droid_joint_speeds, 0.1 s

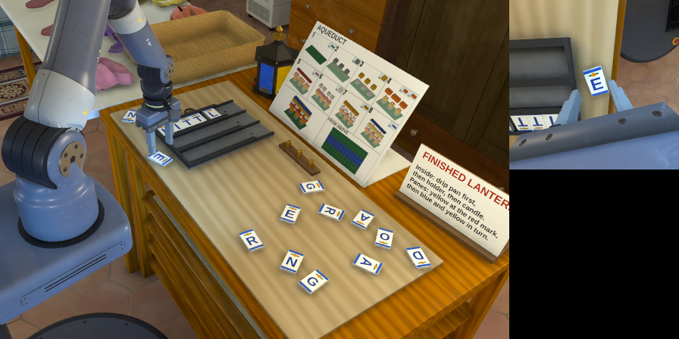R joints -23 42 106 0 32 105, 402 146 60, 0 0 -100, -99 -14 0, 49. Torso joints 539. Base. Camera -203 -763 878, 56 53 -64, 72 -69 6

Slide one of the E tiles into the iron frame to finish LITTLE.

[-0.03, 0.09, 0.05, -0.04, -0.17, -0.05, 0.55, 0.000, 0.000, 0.000, 0.00]
